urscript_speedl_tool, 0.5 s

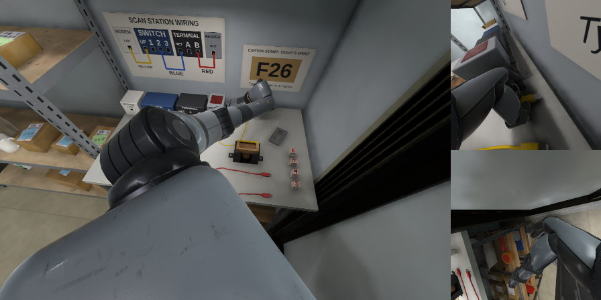R 240 636 -113, -34 26 91, 45 89 -9, 96, tips 17 -13 122, 29 106 123, 6 107 125, -18 107 121. L 65 655 702, 6 97 23, 99 -3 -11, 2, tips 18 -31 107, 25 -56 109, 6 -44 66, -13 -42 58. Base. Head 56 56. Camera 655, 0 83 56, 100 0 0

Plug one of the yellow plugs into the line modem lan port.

speedl(in_tool([0.000, 0.000, 0.000, 0.00, 0.00, 0.00]), a=5) # right
rq_move(0) # right
set_thumb([0.000, 0.000, 0.000]) # right
set_index([0.000, 0.000, 0.000]) # right
set_middle([0.000, 0.000, 0.000]) # right
set_ring([0.000, 0.000, 0.000]) # right
speedl(in_tool([-0.036, 0.020, -0.130, -0.02, 0.14, -0.03]), a=5) # left
rq_move(255) # left
set_thumb([-0.002, 0.006, 0.003]) # left
set_index([0.000, -0.005, 0.004]) # left
set_middle([0.000, -0.002, -0.003]) # left
set_ring([0.000, -0.002, -0.002]) # left
set_base([0.000, 0.000, 0.000])
set_head([0.00, 0.00])
